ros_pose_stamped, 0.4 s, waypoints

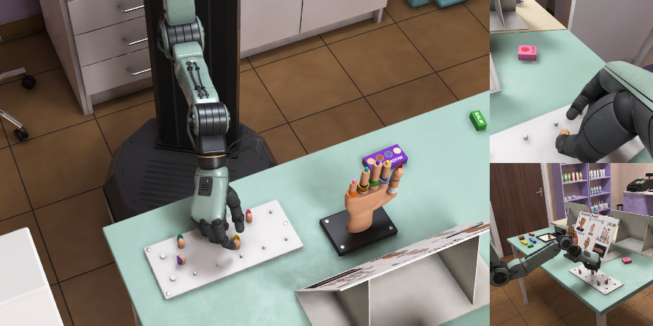R 617 229 58, 10 39 -91, 96 -27 -1, 14, tips 20 33 149, 21 79 150, 8 52 90, -13 48 80. Base. Camera 1562 367 1562, -60 -8 -79, -14 99 1
pose: {position: {x: 0.6169, y: 0.2286, z: 0.0579}, orientation: {x: -0.779, y: -0.592, z: -0.164, w: 0.128}}
gripper: {position: 0.0141}
thumb: {thumb_x: 0.0196, thumb_y: 0.0327, thumb_z: 0.1486}
index: {index_x: 0.0208, index_y: 0.0794, index_z: 0.1499}
middle: {middle_x: 0.0079, middle_y: 0.0523, middle_z: 0.0896}
ring: {ring_x: -0.0134, ring_y: 0.0481, ring_z: 0.0798}
base: {forward: 0.0000, left: 0.0000, turn_left: 0.000}

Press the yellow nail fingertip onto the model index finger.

pose: {position: {x: 0.6174, y: 0.2277, z: 0.0372}, orientation: {x: -0.741, y: -0.620, z: -0.197, w: 0.168}}
gripper: {position: 0.0140}
thumb: {thumb_x: 0.0195, thumb_y: 0.0320, thumb_z: 0.1486}
index: {index_x: 0.0206, index_y: 0.0791, index_z: 0.1499}
middle: {middle_x: 0.0078, middle_y: 0.0524, middle_z: 0.0900}
ring: {ring_x: -0.0134, ring_y: 0.0481, ring_z: 0.0799}
